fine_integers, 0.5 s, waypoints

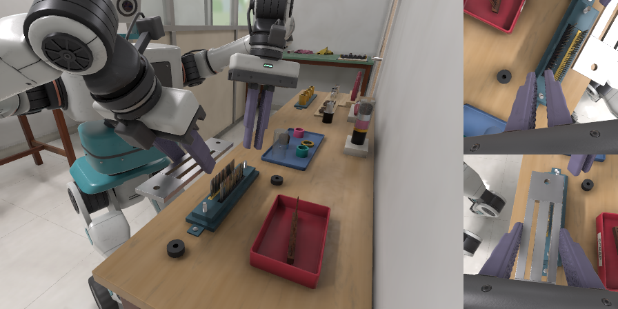R 492 -82 116, -20 58 -79, 94 33 0, 51. L 497 67 106, 8 -23 -97, -56 -81 15, 12. Base. Camera 813 -307 326, -63 63 -45, 70 72 2
49190,-8244,11633,-14833,-20838,-5053,5128,49656,6700,10628,28112,-8535,2105,1228,0,0,0

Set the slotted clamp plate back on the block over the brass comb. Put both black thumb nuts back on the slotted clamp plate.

48826,187,9399,-14832,-20803,-5098,4135,53375,11524,7940,31273,-3076,66,1228,5,-2,0
